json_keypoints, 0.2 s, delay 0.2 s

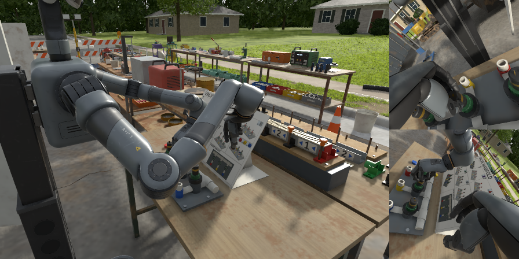R 523 -299 277, 0 0 -100, 42 91 0, 37, tips 16 20 123, 26 74 124, 6 74 125, -13 40 66. L 451 -44 139, 0 0 -100, 97 24 -1, 18, tips 18 -30 123, 25 -64 125, 6 -66 124, -13 -42 57. Base. Camera -15 -903 665, 49 78 -39, 85 -53 0
{"right": {"points": [523.7, -299.4, 397.1, 511.1, -325.3, 277.1, 535.4, -273.3, 277.1], "thumb": [16.4, 19.9, 123.4], "index": [26.0, 73.6, 124.3], "middle": [5.6, 74.0, 124.8], "ring": [-13.1, 40.3, 66.4]}, "left": {"points": [451.7, -43.5, 259.1, 469.8, -39.3, 139.0, 432.6, -48.4, 139.2], "thumb": [17.6, -30.0, 122.6], "index": [25.0, -63.8, 124.7], "middle": [5.6, -65.9, 124.4], "ring": [-13.5, -42.2, 57.1]}, "base": [0.0, 0.0, 0.000]}

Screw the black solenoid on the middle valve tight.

{"right": {"points": [524.8, -299.4, 396.6, 512.0, -325.2, 276.6, 536.4, -273.0, 276.6], "thumb": [15.6, 19.8, 123.3], "index": [26.0, 74.0, 125.1], "middle": [5.6, 73.9, 124.8], "ring": [-13.2, 40.6, 66.4]}, "left": {"points": [454.2, -46.0, 259.0, 473.3, -40.5, 139.0, 435.3, -49.9, 138.9], "thumb": [17.7, -28.9, 122.6], "index": [25.1, -65.2, 124.8], "middle": [5.6, -67.2, 124.5], "ring": [-13.3, -41.9, 57.3]}, "base": [0.0, 0.0, -0.001]}
